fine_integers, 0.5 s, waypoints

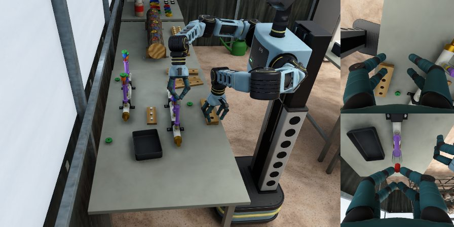R 504 166 248, 0 44 -90, -100 0 0, 8, tips 19 -12 131, 19 12 130, -19 7 129, -19 -8 129. L 330 148 117, 0 0 -100, 97 26 0, 46, tips 18 31 131, 19 -31 131, -19 -31 131, -19 31 131. Base. Camera 637 1142 904, -8 -79 -61, -100 8 2
50395,16634,24823,-19755,19684,4566,800,1885,-1207,13065,1857,1213,13021,-1857,706,12933,-1857,-778,12918,33038,14793,11663,19159,24892,24,4551,1827,3099,13061,1857,-3072,13089,-1857,-3076,13091,-1857,3078,13103,0,0,0

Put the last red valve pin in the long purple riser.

50344,16390,24856,-19743,19673,4579,0,1885,-994,12957,1857,714,12921,-1857,710,12921,-1857,-777,13010,33032,14806,11665,19161,24894,20,4570,1827,3119,13063,1857,-3064,13093,-1857,-3083,13083,-1857,3082,13095,-2,-2,0
